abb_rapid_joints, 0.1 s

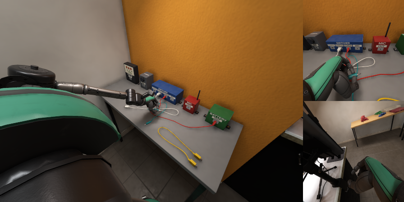R joints 37 22 -10 95 -20 -97 123, 611 -402 240, 77 -13 -63, -28 -95 -15, 10, tips 15 29 124, 15 65 125, 7 44 74, -10 40 66, -21 39 60. L joints 54 90 -83 109 44 -19 87, 461 387 62, 21 -44 -87, -89 -45 1, 1, tips 18 -34 107, 19 -55 109, 7 -45 63, -10 -43 56, -22 -42 51. Torso joints 326. Base. Head 43 38. Camera 85 59 553, 55 54 -64, 69 -73 -3
T_ROB_R: MoveAbsJ [37.4,22.4,-10.4,95.2,-20.3,-96.7,122.8], vmax, fine, tool0;
T_ROB_R: g_MoveTo 9.9;
T_ROB_R: Set_thumb [15.4,29.3,124.0];
T_ROB_R: Set_index [15.5,64.5,125.4];
T_ROB_R: Set_middle [6.7,43.7,74.0];
T_ROB_R: Set_ring [-9.8,40.3,65.9];
T_ROB_R: Set_little [-21.5,39.0,59.6];
T_ROB_L: MoveAbsJ [53.7,90.4,-82.6,108.9,44.2,-19.0,87.4], vmax, fine, tool0;
T_ROB_L: g_MoveTo 1.3;
T_ROB_L: Set_thumb [18.4,-33.6,106.8];
T_ROB_L: Set_index [19.3,-54.7,109.1];
T_ROB_L: Set_middle [6.6,-45.1,63.1];
T_ROB_L: Set_ring [-10.1,-43.3,56.0];
T_ROB_L: Set_little [-22.1,-41.9,51.3];
Set_torso [326.1];
Set_base [0.0,0.0,0.0];
Set_head [43.3,37.6];

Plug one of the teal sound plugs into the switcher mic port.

T_ROB_R: g_MoveTo 10.3;
T_ROB_R: Set_thumb [15.5,29.4,124.1];
T_ROB_R: Set_index [15.3,63.9,125.4];
T_ROB_R: Set_middle [6.6,43.9,73.6];
T_ROB_R: Set_ring [-9.9,40.4,65.7];
T_ROB_R: Set_little [-21.4,39.1,59.5];
T_ROB_L: MoveAbsJ [53.7,88.4,-82.0,111.0,28.6,-28.5,109.2], vmax, fine, tool0;
T_ROB_L: g_MoveTo 0.0;
T_ROB_L: Set_thumb [19.2,-40.6,102.8];
T_ROB_L: Set_index [20.1,-45.9,103.1];
T_ROB_L: Set_middle [6.6,-45.1,63.0];
T_ROB_L: Set_ring [-10.2,-43.5,55.7];
T_ROB_L: Set_little [-22.0,-41.8,50.6];
Set_base [-0.1,-0.1,0.0];
